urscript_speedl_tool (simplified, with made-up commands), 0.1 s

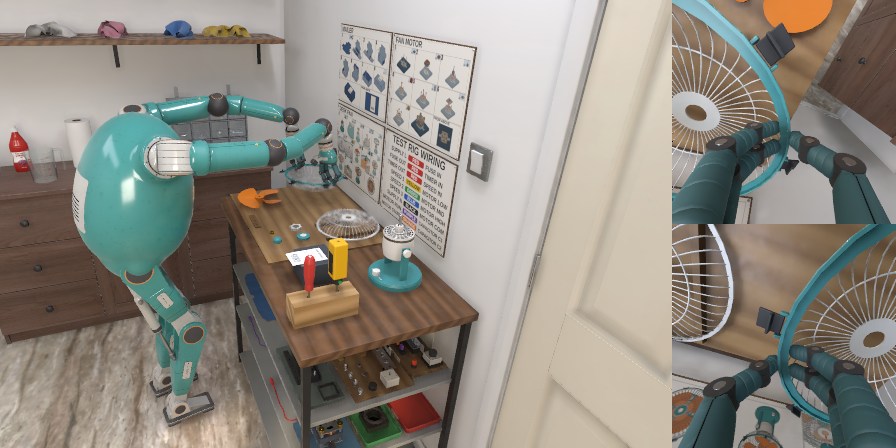R 8 705 1810, 19 98 7, -69 8 72, 7, tips 0 -12 145, 12 13 146, -12 12 147. L -154 699 1980, 7 98 20, -70 -9 71, 6, tips 0 12 145, 12 -12 146, -12 -10 147. Base. Camera 821, 1 44 90, 100 -3 0

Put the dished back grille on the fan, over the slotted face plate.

right: speedl(in_tool([-0.009, -0.004, -0.067, 0.00, 0.00, 0.00]), a=5)
right: rq_move(255)
right: set_thumb([0.000, 0.000, 0.000])
right: set_index([0.000, 0.000, 0.000])
right: set_middle([0.000, 0.000, 0.000])
left: speedl(in_tool([-0.011, 0.007, -0.067, 0.00, 0.00, 0.00]), a=5)
left: rq_move(255)
left: set_thumb([0.000, 0.000, 0.000])
left: set_index([0.000, 0.000, 0.000])
left: set_middle([0.000, 0.000, 0.000])
set_base([0.000, 0.000, 0.00])
